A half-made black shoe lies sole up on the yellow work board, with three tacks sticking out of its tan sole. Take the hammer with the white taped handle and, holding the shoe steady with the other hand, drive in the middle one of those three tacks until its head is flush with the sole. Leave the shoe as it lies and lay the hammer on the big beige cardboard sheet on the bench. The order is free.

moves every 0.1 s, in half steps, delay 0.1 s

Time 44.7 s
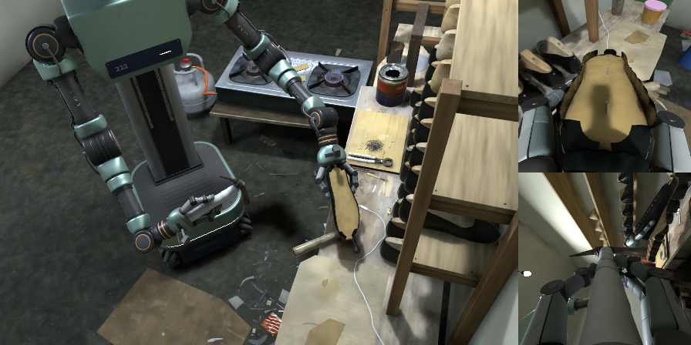C548 R440764460589464529534593511018t500483645i512520646m488518647e357737499 L534785478514562423402500482056t500536645i512460646m488466646e485734590

Re495528516 Le509514504
R500494500501500497500e494526514 Le509512504
Re495528516 Le510514506
Re495530516 L498492501e510516506
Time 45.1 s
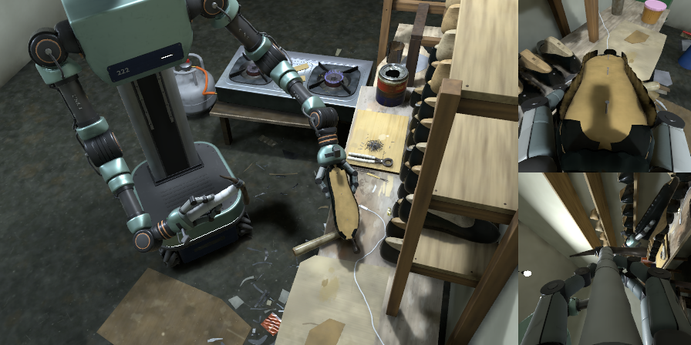C548 R440764460589464529534593511018t500483645i512520646m488518647e355743502 L534785478514562423402500482056t500536645i512460646m488466646e486737591

Re493534517 Le513516507
Re493536517 Le513518507
Re493536517 Le514518506
Re495538516 Le515520508
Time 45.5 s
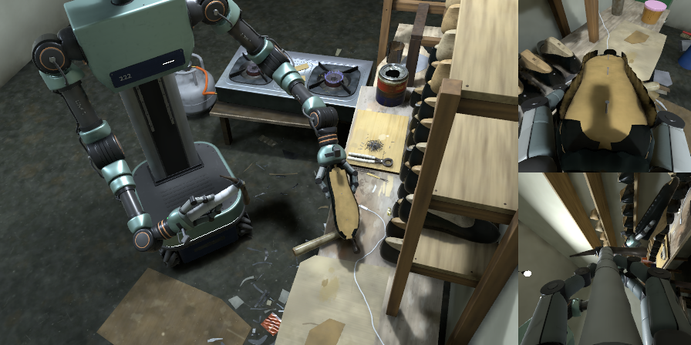C548 R440764460589464529534593511018t500483645i512520646m488518647e354749505 L534785478514562423402500482056t500536645i512460646m488466646e488740593

Re495540516 Le515520508
Re495542516 Le518522509
Re497542515 Le518522509
Re496544514 Le520522508
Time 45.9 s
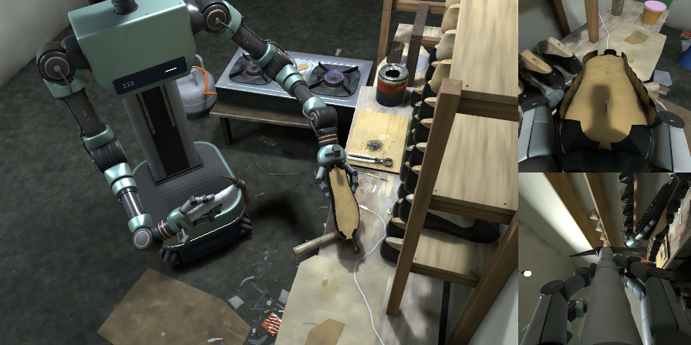C548 R440764460589464529534593511018t500483645i512520646m488518647e353759510 L534785478514562423402500482056t500536645i512460646m488466646e492746595

Re498544513 Le520522508
R498494501e498546513 Le522522507
Re499546512 Le522522507
Re500546509 Le523522506
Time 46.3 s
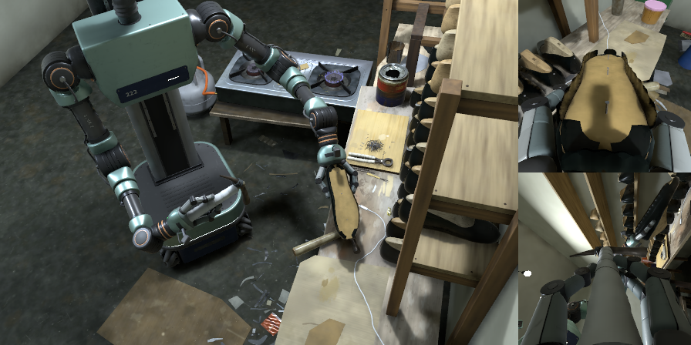C548 R440764460589464529534593511018t500483645i512520646m488518647e352768513 L534785478514562423402500482056t500536645i512460646m488466646e496751597

Rt500520491i500480492e499546507 Le523520506
Re501546506 Le523520506
Re503546505 Le525520505
Re502546504 Le524518503
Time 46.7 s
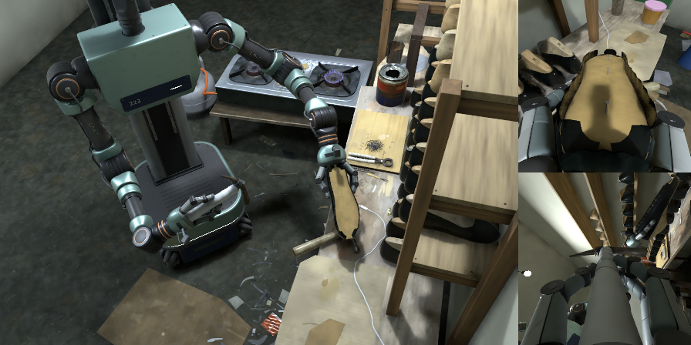C548 R440764460589464529534593511018t500483645i512520646m488518647e352778514 L534785478514562423402500482056t500536645i512460646m488466646e500755598

Re504544503 Le524518503
Re504542503 L498492501e524516503
Re504542500 Le522516502
Re504542500 Le522516502
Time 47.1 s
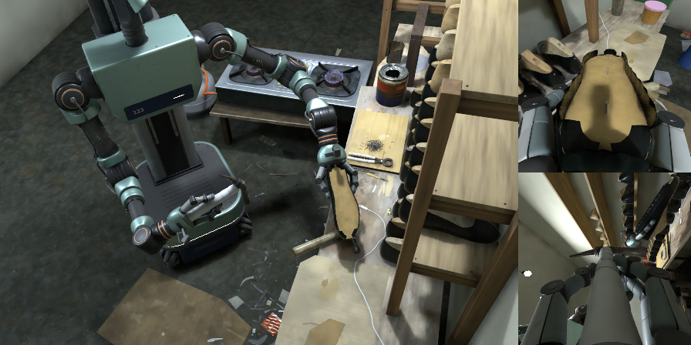C548 R440764460589464529534593511018t500483645i512520646m488518647e353787515 L534784478514562423402500482056t500536645i512460646m488466646e505759599

Re505542497 Le521516500
Re505544497 Le521516500
Re507542496 Le521516500
Re507542496 Le520516499
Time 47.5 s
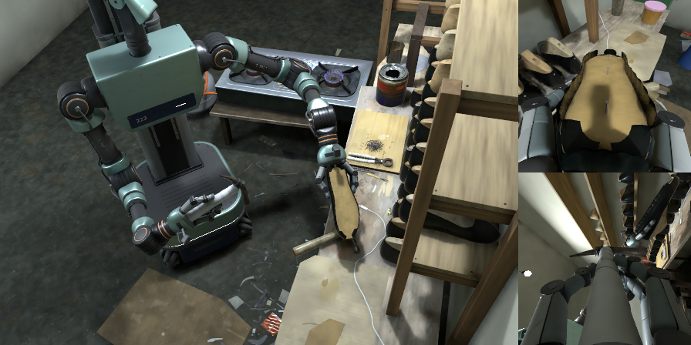C548 R440764460589464529534593511018t500483645i512520646m488518647e354796514 L534784478514562423402500482056t500536645i512460646m488466646e509762600

Re508540494 Le518516500
Re508540494 Le517516498
Re508540494 Le517516498
Re509540491 Le514518497
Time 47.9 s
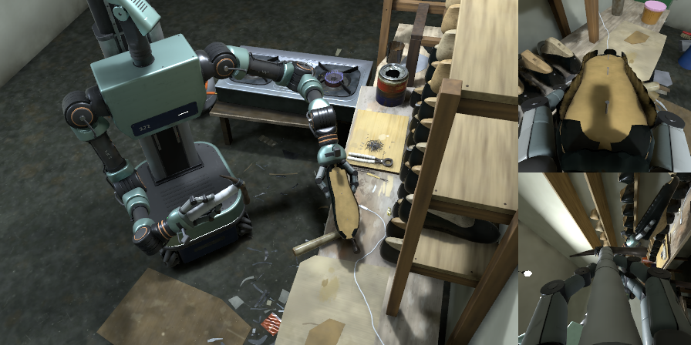C548 R440764460589464529535593511018t500483645i512520646m488518647e356804513 L534784478514562423402500482056t500536645i512460646m488466646e512765600

Re509540491 Le514520497
Re510540490 L498496501e513522495
Re510540488 Le512524493
Re511540487 Le511526492
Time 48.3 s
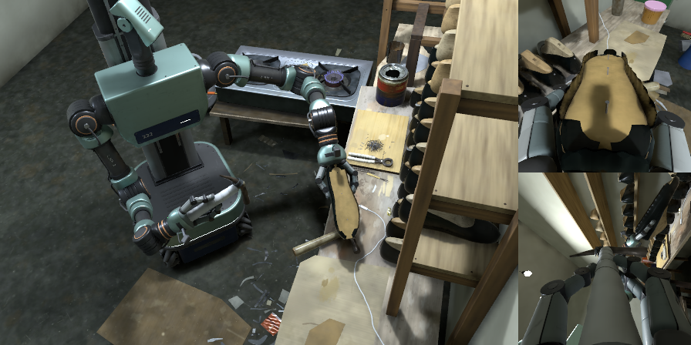C548 R440764460589464529535593511018t500483645i512520646m488518647e357812511 L534785478514562423402500482056t500536645i512460646m488466646e515770599

Re511538487 Le510526493
Re511536487 Le509528491
Re510536485 Le508530489
R496498502e510536485 Le507534487
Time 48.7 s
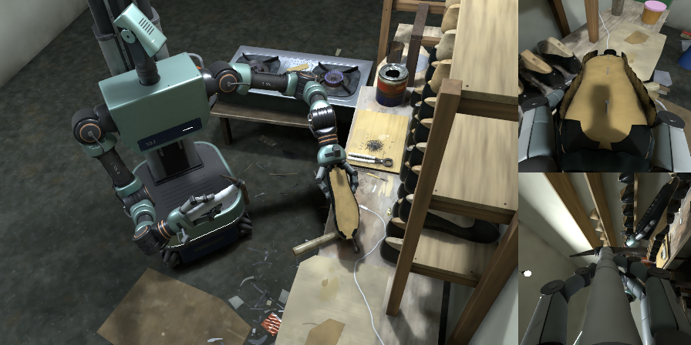C548 R440764460589464529535593511018t500483645i512520646m488518647e360820509 L534785478514562423402500482056t500536645i512460646m488466646e517775597

Re512536484 Le506536486
Re512534484 Le505538484
Re512528484 Le505534484
Re511522487 Le503532485
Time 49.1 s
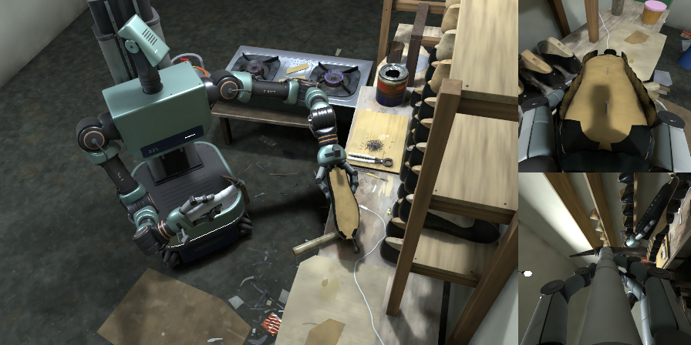C548 R440764460588464529535593512018t500483645i512520646m488518647e362827506 L534785478514562423402500482056t500536645i512460646m488466646e518782594

Re508520489 Le501528486
Re508518489 Le501526486
Re508516489 Le501524486
Re507516492 Le501524486
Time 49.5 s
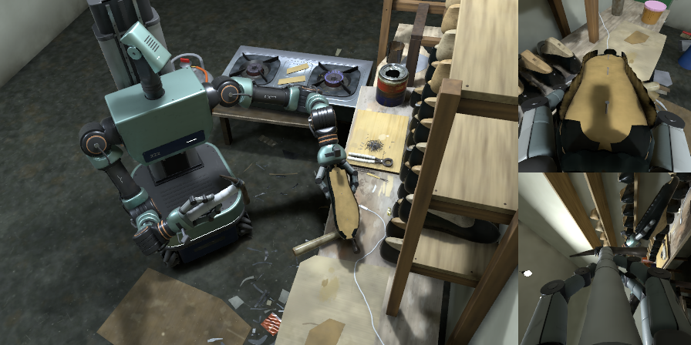C548 R440764460588464529535593512018t500483645i512520646m488518647e363831503 L534784478514562423402500482056t500536645i512460646m488466646e518788592

R498498501e507514492 Le501520488
Re505512493 L498496501e502518490
Le500516491
hold
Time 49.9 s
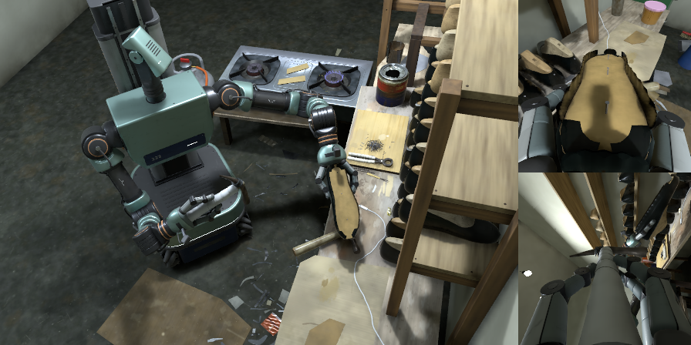C548 R440764460588464529535593512018t500483645i512520646m488518647e364833502 L534785478514562423402500482056t500536645i512460646m488466646e519791589

Re503506496 Le502508495
L497496504
hold
hold
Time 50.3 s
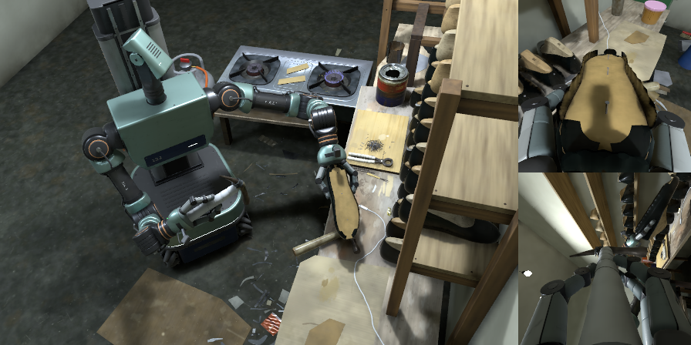C548 R440764460589464529535593512018t500483645i512520646m488518647e364834501 L534785478514562423402500482056t500536645i512460646m488466646e519792589

L498496501
hold
hold
L497496499
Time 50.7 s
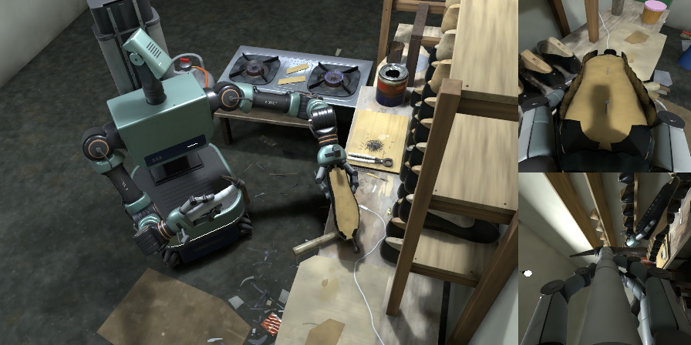C548 R440764460588463529535593512018t500483645i512520646m488518647e364834501 L534785478514562423402500482056t500536645i512460646m488466646e519792589

L493496490496502500500
L489496479493504499500
L483496459488504499500
L477498440484506499500
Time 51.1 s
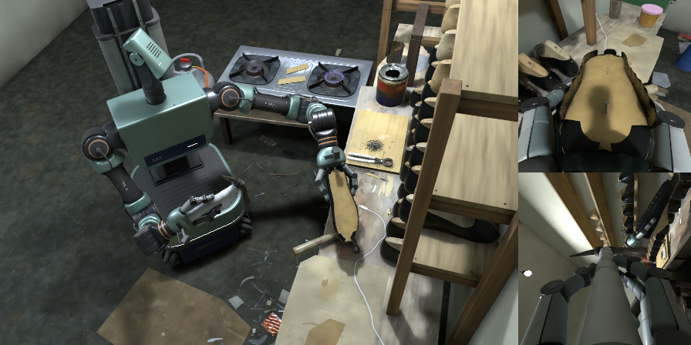C548 R440764460588463529535593511018t500483645i512520646m488518647e364834502 L533785473513558420401500484056t500536645i512460646m488466646e517798584

L469500419478508498500
L467500411476508497500
L463500404474508498500
R500496500 L463500404474508498500
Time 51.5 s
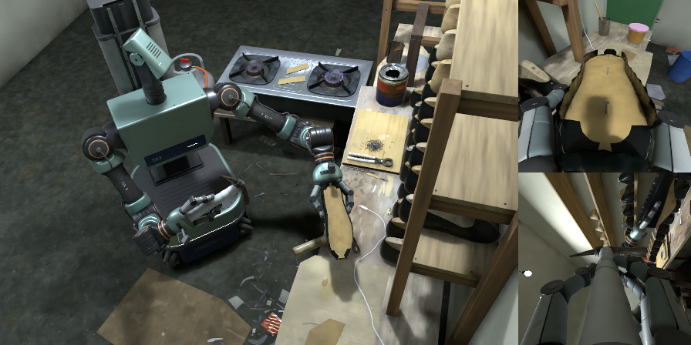C548 R440764460589463529535593512018t500483645i512520646m488518647e364834502 L527786455508545411401498490056t500536645i512460646m488466646e506812564

R504498491501502497500 L464502406473508496500
R512500480500506496500 L465506405473508496500
R524504460500510496500 L465510403474508498500
R536506445501516493500 L464514406477508499500
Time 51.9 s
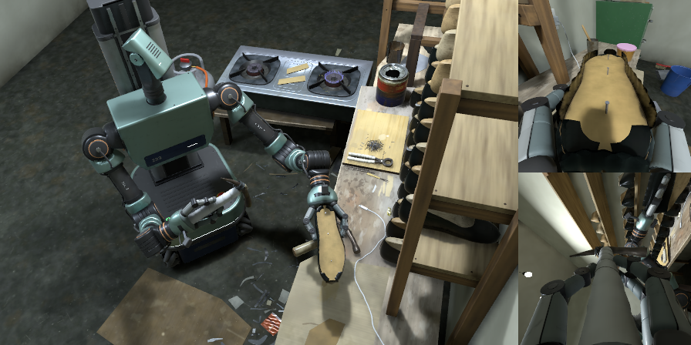C548 R442765456589462526536593510018t500483645i512520646m488518647e366833500 L520788435503529404400499496056t500536645i512460646m488466646e493820548

R547510427502520492500 L468520415478506498500
R555510416502522490500 L471528425480506497500
R559512410500524491500 L478538441486504499500
R559512410500526491500 L483542455491502500500
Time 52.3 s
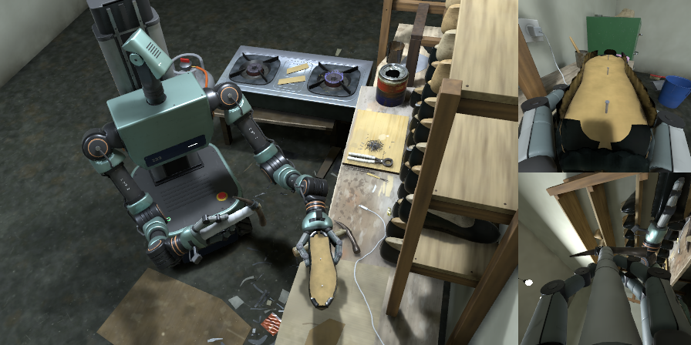C548 R454768439590457512542590505018t500483645i512520646m488518647e370828495 L514794418499516401400500500056t500536645i512460646m488466646e482822538

R558512413502524490500 L489544472496500500500
R561510414502524490500 L493542483
R567508421501522493500 L496536493
R573506437502518495500 L496522497
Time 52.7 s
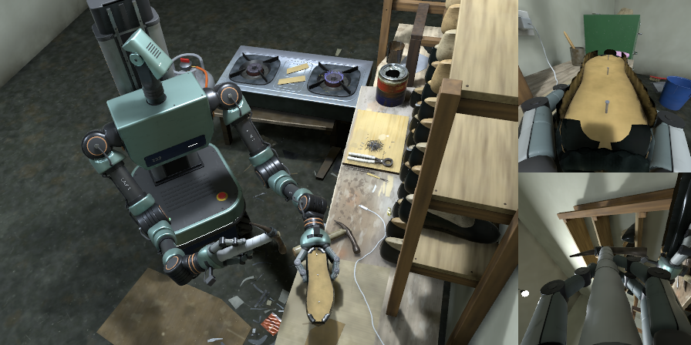C548 R466771421588452498547588498018t500483645i512520646m488518647e376820488 L512803414499515401400500501056t500536645i512460646m488466646e478823537

R580506455501512497500 L498510501
R582508470500508500500 L498504501
R571510485500504504500
R554512492501502506500
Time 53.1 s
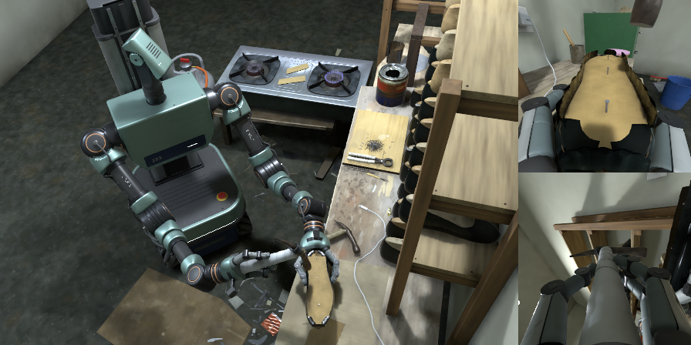C548 R482773413588453492547588496018t500483645i512520646m488518647e384808481 L512805413500514401400500500056t500536645i512460646m488466646e478823538

R535510497
R516506501500500504500
hold
R499498503
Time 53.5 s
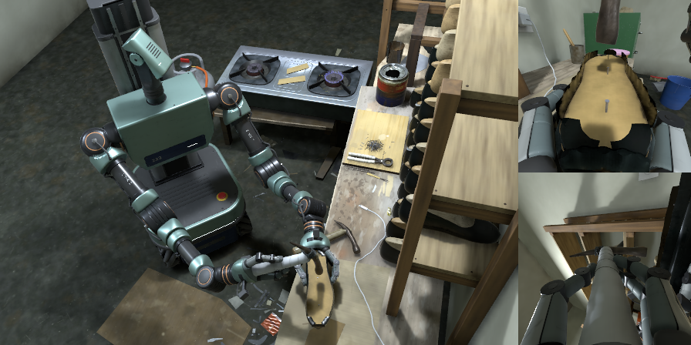C548 R487776413590456492543590496018t500483645i512520646m488518647e385804480 L512805413500514401400500500056t500536645i512460646m488466646e478823537

hold
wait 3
R496494502
hold
Lt500475494i500520496m500520497
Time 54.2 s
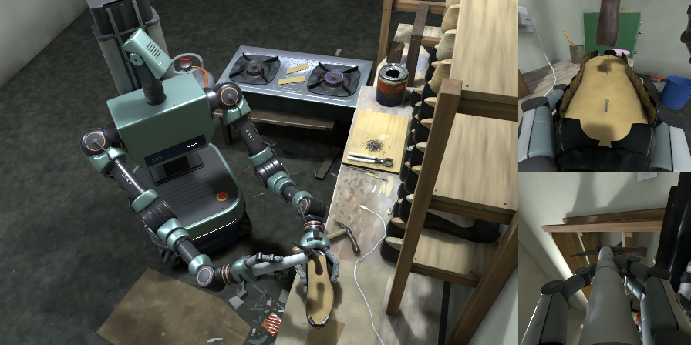C548 R487776413590457492543590496018t500483645i512520646m488518647e385804480 L512805413500514401400500500056t500536645i512460646m488466647e478823537

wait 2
R486436487498500474500
R475384475496500454500
R477394478497502461500
R492464493500500487500
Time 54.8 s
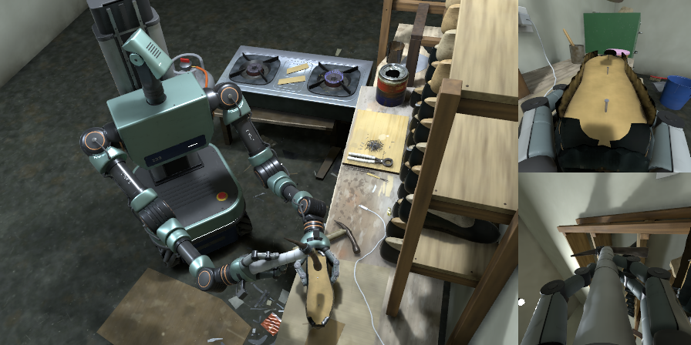C548 R484761409580440493559580495018t500483645i512519646m488517646e387794474 L512805414500514401400500500056t500536645i512460646m488466647e478823538

R507548510503500519500
R518612522504498546500
R525656525506500562500
R522630520504500554500
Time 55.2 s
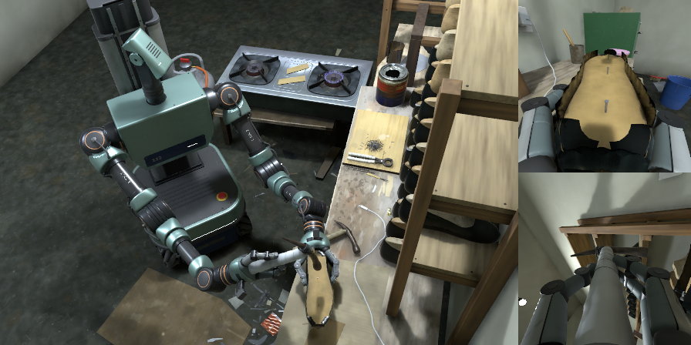C548 R487775411590456492544590497018t500483645i512519646m488517646e385804479 L512805413500514401400500500056t500536645i512460646m488466647e478823537

R502520504500500509500
R486430487499500469500t500526490i500486494m500486495
R476366476496500446500t500528488i500488495m500489496
R477360483495500448500
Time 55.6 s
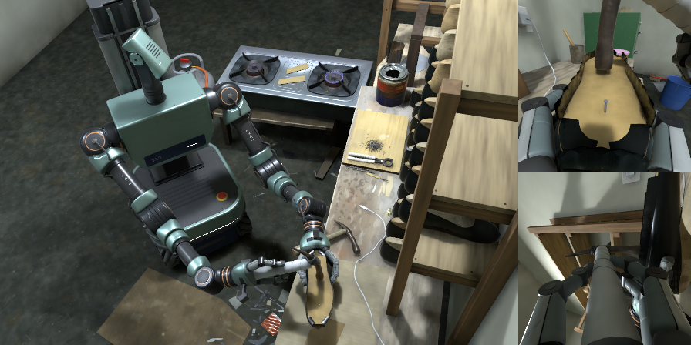C548 R487776411590456492544590497018t500480646i512516645m488514646e386801477 L512805413499514401400500500056t500535645i512460646m488465647e478823537

R493470499499500489500i500485494m500485494
R513588516503500535500
R524652524507502560500
R518614517505502547500
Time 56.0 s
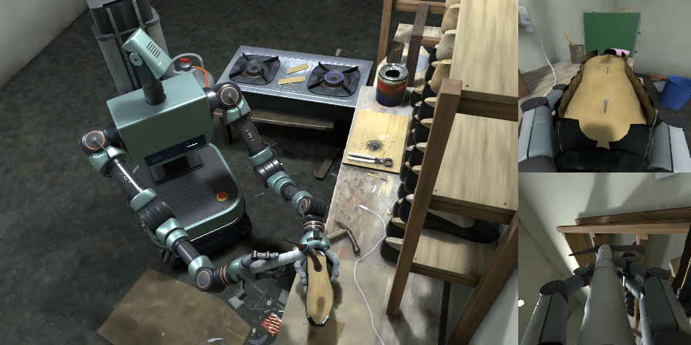C548 R487777411591458492541591497018t500481646i512517645m488515646e385805480 L512805413499514401400500500056t500535645i512460646m488465647e478824537

R499502503499500503500
R485424485498500467500t500526489i500486495m500486495 Lt500476494m500521495
R476364476496500446500
R478372484495500453500 L499502503
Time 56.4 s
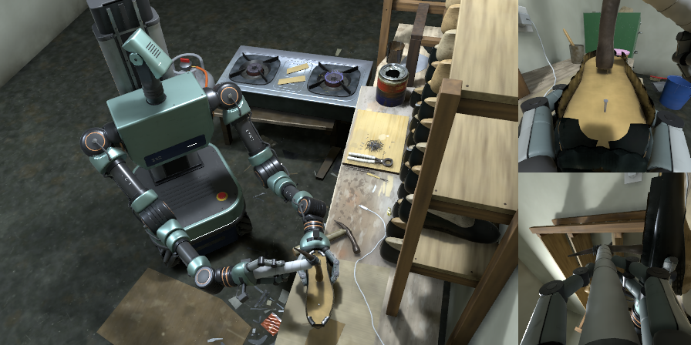C548 R487779411591460492540591497018t500481646i512518645m488515646e385804479 L512805413499514401400500500056t500535645i512460646m488465647e478823537

R496484500499500494500i500484494m500484493
R515596515505500538500
R524654524505500561500
R517604518503500544500
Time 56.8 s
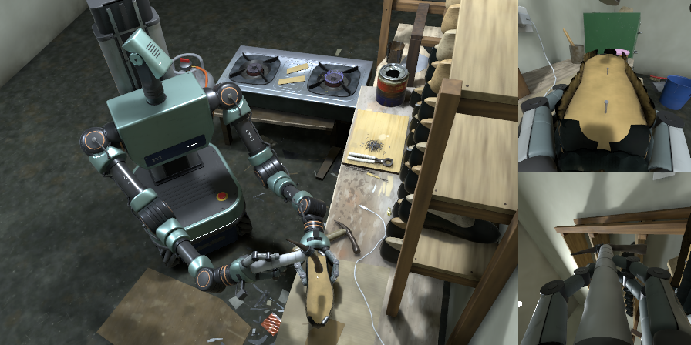C548 R487778411591459492541591497018t500482646i512518645m488516646e385805480 L512805414499514401400500501056t500535645i512460646m488466647e478824538

R499494503499500498500
R484416486498500462500
R474358477495500444500
R478380484495500457500
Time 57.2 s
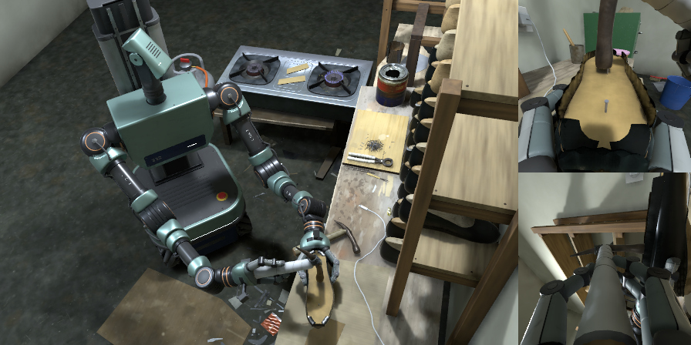C548 R486774411588454492546589497018t500482646i512518645m488515646e386800477 L512805414499514401400500500056t500536645i512460646m488466647e478824538

R498498501501500502500
R516606517504500541500
R524656524507500560500
R515596519504500541500
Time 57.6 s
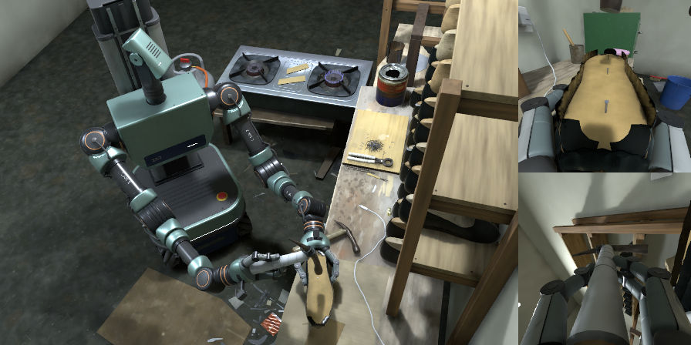C548 R487778411591460492540592497018t500482646i512519645m488515646e385805480 L512805414499514401400500500056t500536645i512460646m488466647e478824538

R494486506500502496500
R483430493498500471500t500524489m500486495
R485434492499500476500
hold
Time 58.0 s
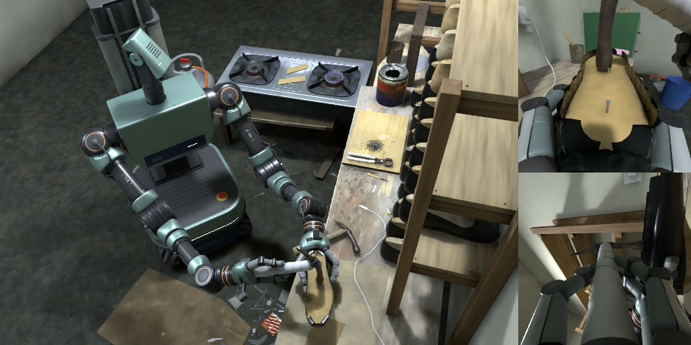C548 R486777412591459492541591497018t500483646i512520645m488516646e385805480 L512805414499514401400500501055t500536645i512461646m488466647e478824538

hold
R498494501499500498500
hold
hold
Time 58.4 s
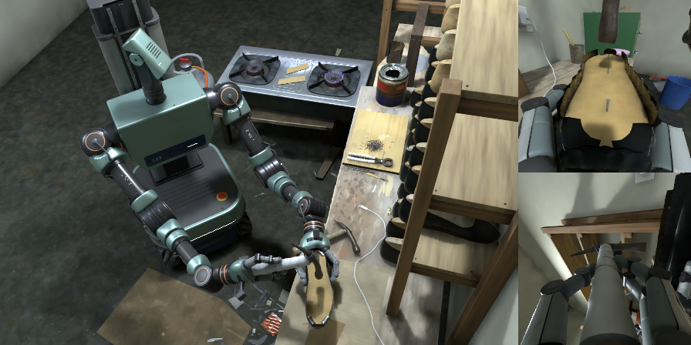C548 R486776412590458492542591497018t500483646i512520645m488516646e385805480 L512805414499514401400500501055t500536645i512461646m488466647e478824538

R487436509501498472500
R477386512501496450500
R481402510500496457500
R491470505501500486500
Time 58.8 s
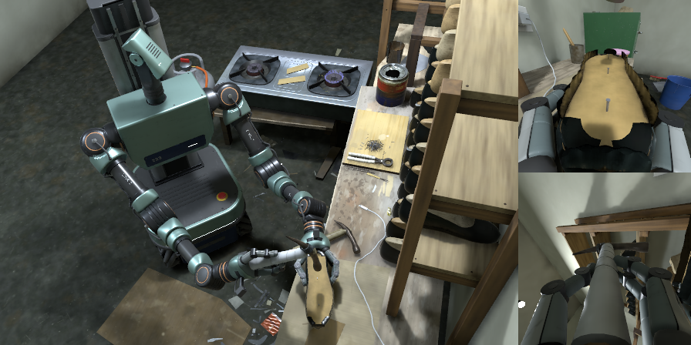C548 R484765413583444493556583498017t500483646i512520645m488515646e386803479 L512805414499514401400500501055t500536645i512461646m488466647e478824538

R509564504502500526500
R520630508504500554500
R526672507505500570500
R511586503504500537500
